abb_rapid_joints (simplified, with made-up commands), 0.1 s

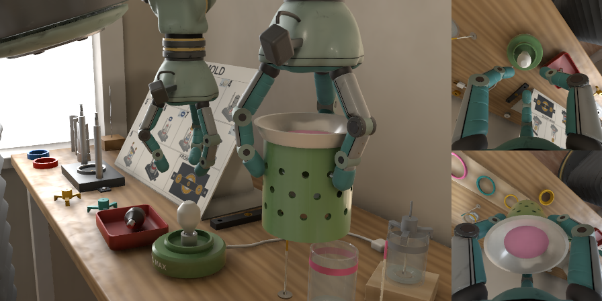R joints 107 50 -90 84 -128 131 63, 530 -347 230, 0 0 -100, -26 97 0, 80, tips 0 -47 147, 38 25 147, -44 27 146. L joints 111 2 -107 84 -94 91 -136, 483 -63 157, 1 0 -100, -99 10 -1, 49, tips 0 33 146, 28 -16 146, -28 -16 146. Torso joints 278. Base. Camera 302 -778 368, 31 92 -25, 95 -32 1
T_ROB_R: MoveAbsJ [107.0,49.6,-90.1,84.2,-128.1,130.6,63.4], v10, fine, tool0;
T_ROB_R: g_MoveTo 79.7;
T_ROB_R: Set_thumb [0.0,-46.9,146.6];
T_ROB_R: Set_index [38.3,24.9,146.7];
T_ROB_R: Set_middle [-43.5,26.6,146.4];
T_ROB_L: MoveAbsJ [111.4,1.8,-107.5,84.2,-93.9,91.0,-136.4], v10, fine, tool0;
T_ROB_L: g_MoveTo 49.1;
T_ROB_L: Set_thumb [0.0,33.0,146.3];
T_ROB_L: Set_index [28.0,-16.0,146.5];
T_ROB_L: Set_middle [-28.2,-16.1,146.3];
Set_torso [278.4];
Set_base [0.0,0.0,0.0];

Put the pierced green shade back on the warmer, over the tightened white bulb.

T_ROB_R: MoveAbsJ [105.2,45.2,-86.5,90.9,-126.9,131.1,72.3], v300, fine, tool0;
T_ROB_R: g_MoveTo 64.6;
T_ROB_R: Set_thumb [-1.0,-30.9,143.6];
T_ROB_R: Set_index [5.5,14.6,136.7];
T_ROB_R: Set_middle [-6.7,11.3,135.4];
T_ROB_L: MoveAbsJ [115.9,9.1,-107.1,89.4,-92.5,93.8,-132.6], v300, fine, tool0;
T_ROB_L: g_MoveTo 49.3;
T_ROB_L: Set_thumb [0.0,33.3,146.2];
T_ROB_L: Set_index [27.6,-16.3,146.3];
T_ROB_L: Set_middle [-28.2,-16.4,146.2];
Set_base [0.2,0.0,0.0];
